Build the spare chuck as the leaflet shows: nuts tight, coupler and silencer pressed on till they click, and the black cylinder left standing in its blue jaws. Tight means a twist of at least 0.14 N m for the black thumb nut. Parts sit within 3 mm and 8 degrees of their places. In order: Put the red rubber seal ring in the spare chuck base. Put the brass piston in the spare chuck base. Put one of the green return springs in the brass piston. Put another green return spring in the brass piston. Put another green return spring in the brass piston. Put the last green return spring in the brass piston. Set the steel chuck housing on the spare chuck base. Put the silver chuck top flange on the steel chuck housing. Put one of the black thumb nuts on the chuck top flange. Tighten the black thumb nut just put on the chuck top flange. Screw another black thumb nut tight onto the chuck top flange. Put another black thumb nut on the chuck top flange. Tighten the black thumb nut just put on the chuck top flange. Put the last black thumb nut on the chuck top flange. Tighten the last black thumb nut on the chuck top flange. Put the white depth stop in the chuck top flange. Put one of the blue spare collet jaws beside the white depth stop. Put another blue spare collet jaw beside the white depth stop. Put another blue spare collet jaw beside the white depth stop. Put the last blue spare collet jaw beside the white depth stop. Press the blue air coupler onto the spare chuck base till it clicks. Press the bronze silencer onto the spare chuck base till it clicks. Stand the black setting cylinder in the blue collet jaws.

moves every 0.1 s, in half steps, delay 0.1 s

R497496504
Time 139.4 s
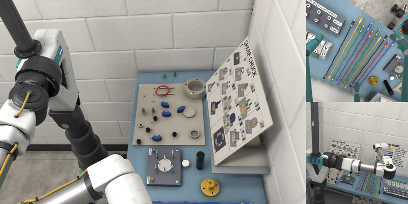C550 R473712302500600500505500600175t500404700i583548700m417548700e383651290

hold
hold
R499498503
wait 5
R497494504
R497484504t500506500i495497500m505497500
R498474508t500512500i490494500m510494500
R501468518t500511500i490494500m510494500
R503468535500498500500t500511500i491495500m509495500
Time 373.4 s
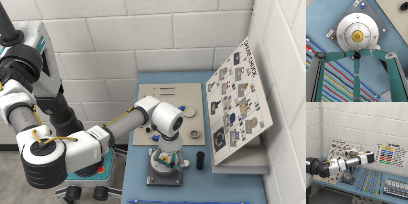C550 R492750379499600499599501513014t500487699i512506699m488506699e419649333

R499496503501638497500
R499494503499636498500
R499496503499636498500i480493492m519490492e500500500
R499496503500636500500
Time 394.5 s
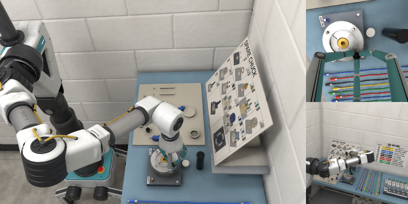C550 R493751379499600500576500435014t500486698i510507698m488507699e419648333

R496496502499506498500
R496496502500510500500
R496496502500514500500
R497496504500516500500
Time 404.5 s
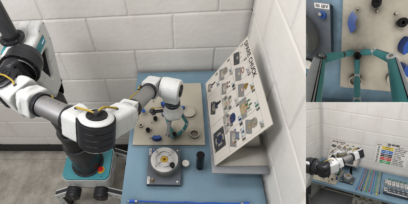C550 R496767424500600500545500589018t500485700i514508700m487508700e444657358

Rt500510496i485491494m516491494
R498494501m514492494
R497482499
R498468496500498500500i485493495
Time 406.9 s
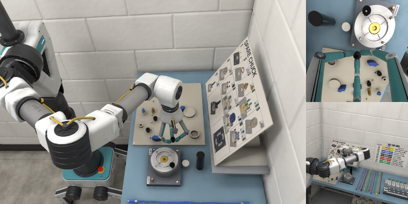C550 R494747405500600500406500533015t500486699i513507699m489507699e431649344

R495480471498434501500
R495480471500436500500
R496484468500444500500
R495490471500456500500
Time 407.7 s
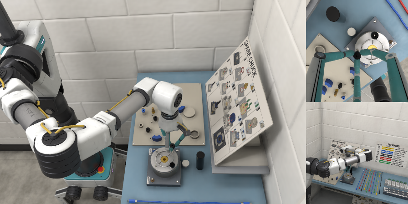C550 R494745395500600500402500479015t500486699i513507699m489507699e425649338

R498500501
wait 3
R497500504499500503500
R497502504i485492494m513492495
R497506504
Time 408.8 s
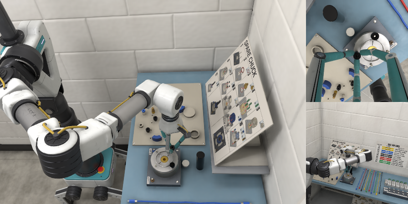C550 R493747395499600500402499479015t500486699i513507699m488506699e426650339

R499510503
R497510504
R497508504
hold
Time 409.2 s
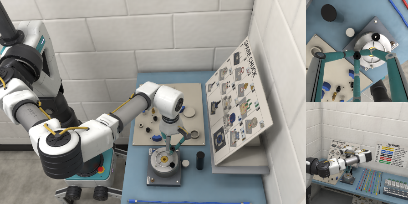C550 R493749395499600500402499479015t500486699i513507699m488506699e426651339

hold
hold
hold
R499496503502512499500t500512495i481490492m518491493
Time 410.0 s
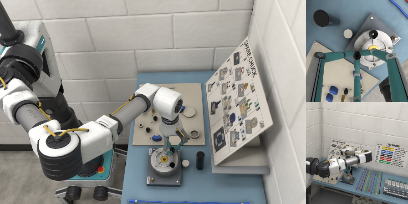C550 R493750395500600500400500503014t500487698i512507699m489507699e426651338

R499496503500634500500
R497496504500636500500
R496496502500636500500e500500500
R496496502500636500500
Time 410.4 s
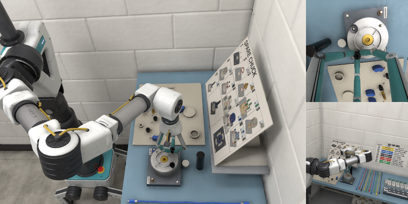C550 R493750395500600500430499571014t500486698i512507699m489507699e426651338

R496496502498636501500e501494502
R497496504498636501500
R497496504498636501500e501494502
R497498504500638500500
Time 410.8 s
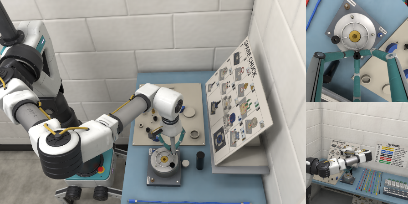C550 R493750395499600500502500600014t500486698i512507699m489506699e426650339

R497496504500638500500e501496502
R497496504500638500500
R497496504500636500500e501496502
R497498504500636500500
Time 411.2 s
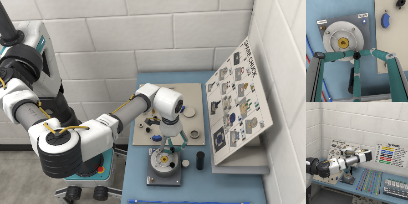C550 R494750395499600500573500568014t500486698i512507699m489506699e426649339

R497496504500636500500
R497496504500636500500e501496502
R497496504500638500500
R497496504500638500500
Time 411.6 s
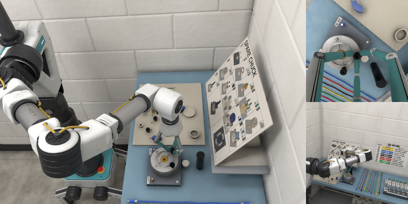C550 R493750395500600500600500496014t500486698i512507699m489506699e426649339

R497498504500638500500e500500500
R497498504500636500500
R498496505498636501500e501496502
R498496505500636500500
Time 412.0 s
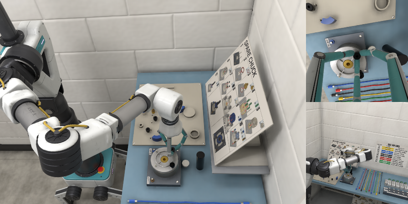C550 R493750395500600500567501426014t500486698i512507699m489507699e426648339

R497496504500636500500e501496502
R497498504499636498500
R499496503499630498500i481489492m518488492e502492504
R499498503500594500500
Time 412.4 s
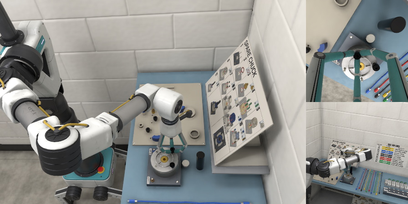C550 R493750395500600500494500400014t500487698i512507699m489507699e427647340

R499496503500550500500
hold
hold
hold
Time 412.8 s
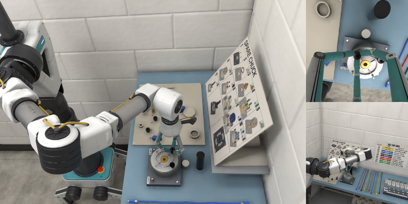C550 R493750395499600500464500407014t500486698i512507699m489506699e427646340

R499498503500494500500t500510497i486492494m514492494
R499498503500482500500t500503499i495497498m505497498
R499496503500440500500t500499500i501500500m499500500
R497496504500398500500i501500500m499500500e498508496
R497498504500364500500t500498500i501500500m500501500
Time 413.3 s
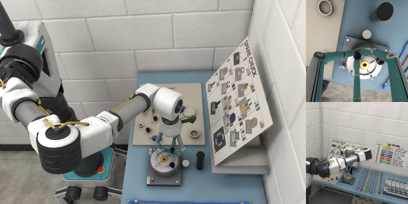C550 R493750395499600500475500403017t500486698i513508699m487507699e427647340

R496498502500350500500i501500500e498508496
R498498501500346500500
R498496501502346499500t500501500e494506494
R499496503502346499500
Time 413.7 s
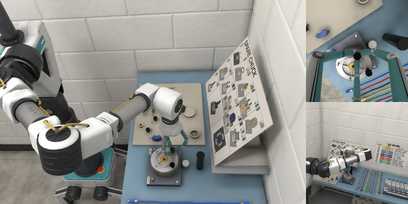C550 R493750395500600500553500415020t500484698i514508699m486508700e427648340

R496496502500346500500m501500499e499504498
R496496502500346500500
R498498501500346500500e499504498
R499498503500346500500
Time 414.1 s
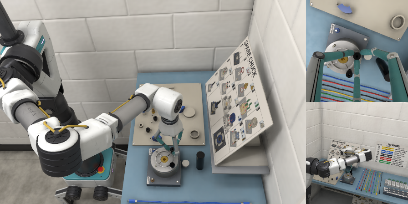C550 R493750395500600500599500489020t500485698i514508699m486508699e426649339

R499498503500346500500m502500500
R497496504500346500500m501500500e499506498
R496496502500346500500
R499496503500346500500t500502500e499504498
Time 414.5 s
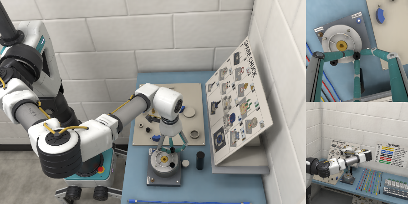C550 R493750395500600500571500571020t500484698i514508699m486508699e426650339

R499498503500346500500t500502499
R499498503500346500500e499504498
R499496503500346500500
R497496504500346500500e500500500
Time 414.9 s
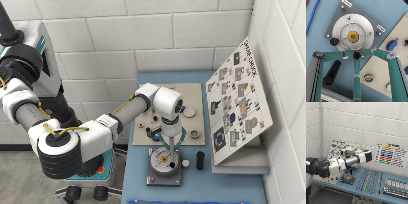C550 R493750395499600500489500599019t500485698i514508699m486508699e426651339

R497496504500346500500
R497496504500346500500t500502500
R497496504500346500500e494506494
R496498502502346499500
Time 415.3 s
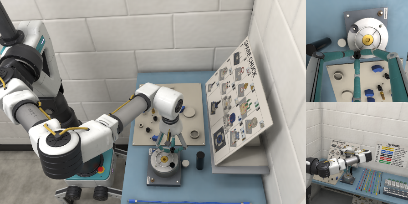C550 R493750395499600500416499554019t500485698i514508699m487508699e426651339

R496498502502346499500e495502496
R496498502500346500500
R497496504500354500500
R497496504500396500500t500502499e500502500
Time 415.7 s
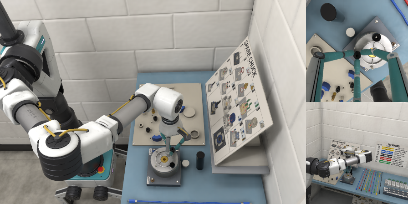C550 R493750395499600500405500468019t500485698i515508699m487508699e426651338

R499496503500444500500
R498496501
hold
hold
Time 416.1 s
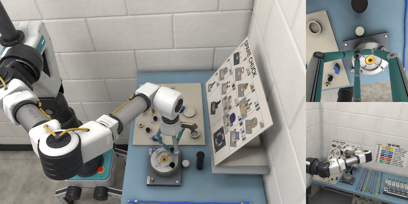C550 R493750395499600500430499429019t500486698i515509699m487508699e426651339

hold
Rt500496501i497498500m503498500
Rt500496502
R498498501500506500500i501500500m499500500
R498498501500514500500t500504499i494497498m506497498
R498498501500538500500t500511497i486492495m513493495
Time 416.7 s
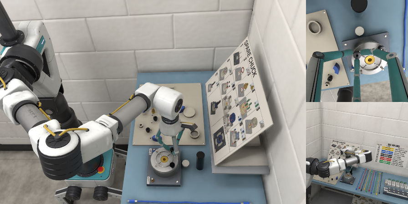C550 R493750395499600500429499430020t500482700i514508699m487507699e426651338

R496498502499562498500t500514495i481489492m519489492
R497498504499594498500i483491493e495500496
R497498504499616498500t500507498i488496496m511492496
R499496503500630500500m510492496e501494502
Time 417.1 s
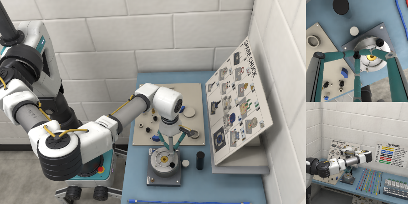C550 R493750395500600500407500462015t500486698i513505699m489507699e426652338

R498498501500634500500
R498498501500636500500t500508497i486495495m512490495
R498498501500636500500t500510497i484494494m514489494e500500500
R498498501500638500500t500511496i482493493m516488493
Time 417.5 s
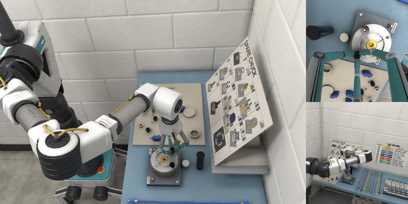C550 R493750395500600500407500538015t500485698i512506699m489507699e426651338

R498498501498638501500e501494502
R498498501498638501500m517488492
R497496504498636501500
R496498502500636500500e501496502
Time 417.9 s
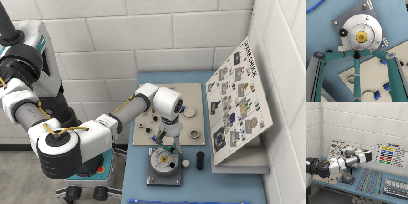C550 R493750395499600500463500593015t500486698i512506699m489507699e426650338

R496498502500636500500
R496498502500636500500
R496498502500638500500e501496502
R496498502500638500500
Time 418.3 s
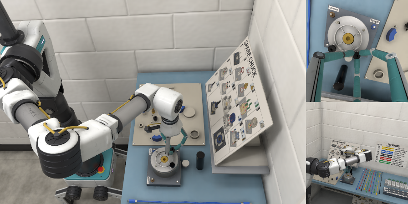C550 R493750395500600500540500592015t500486698i512506699m488507699e426650339

R496496502498638501500
R496498502498636501500
R496498502498636501500e500500500
R496498502500636500500
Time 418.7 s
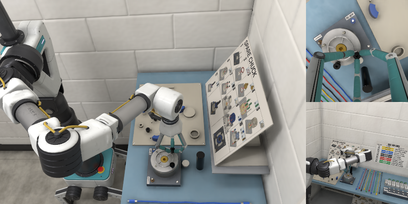C550 R493750395499600500594501535015t500486698i512506699m488507699e426649339

R496498502500638500500e497492499
R496498502500638500500
R496498502500638500500
R496498502500636500500e500500500
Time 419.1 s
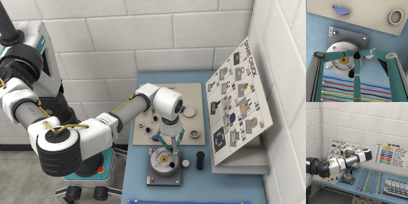C550 R493750395499600500591501458015t500486698i512507699m489507699e426648339

R496498502500636500500
R497498504498636501500i482493493m516487493e501496502
R497498504498636501500
R497498504498636501500e501496502
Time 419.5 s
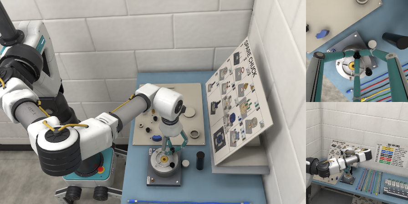C550 R493750395499600500533501406015t500486698i512507699m488506699e426648339

R497498504499630498500
R497498504499594498500m518490493
hold
hold
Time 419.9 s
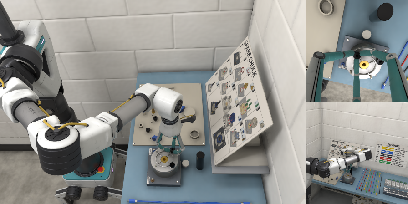C550 R493750395500600500471500404015t500486698i511508699m488506699e426647340

R497498504500504500500
Ri483491493m518490492
hold
R497496504500496500500t500505499i491495497m509495497
R497496504500492500500t500500501i499500500m500500501
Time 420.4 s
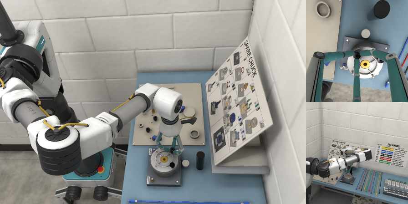C550 R493750395500600500464500407015t500486698i511508699m488506699e426647340

R497498504500462500500t500499500i500501500m499500500e500500500
R497498504500418500500t500498500i501501500m499501500
R499498503500378500500t500499499m499500499e499504498
R499498503500356500500
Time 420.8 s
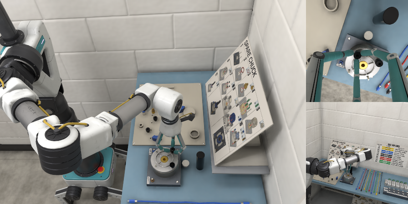C550 R493750395499600500491500400019t500484698i513510699m486507699e427647340

R498498501500348500500t500501500e499504498
R498498501500346500500t500501500
R498496501500346500500
R498496501500346500500e494506494
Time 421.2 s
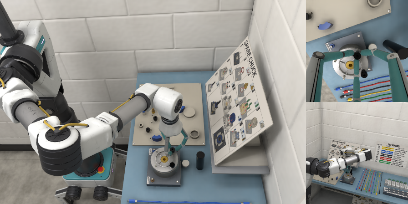C550 R493750395500600500571500429019t500485698i514509699m485507699e427648340

R498496501500346500500
R499498503500346500500m501501500e499504498
R497498504501346502500
R499498503501346502500m501500500e499504498
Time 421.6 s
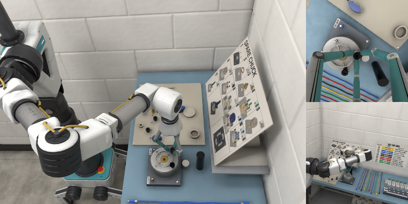C550 R493750395500600500599500511019t500485698i514509699m486507699e426649339

R496498502500346500500
R498498501500346500500
R496498502500346500500t500501500e499504498
R499498503500346500500
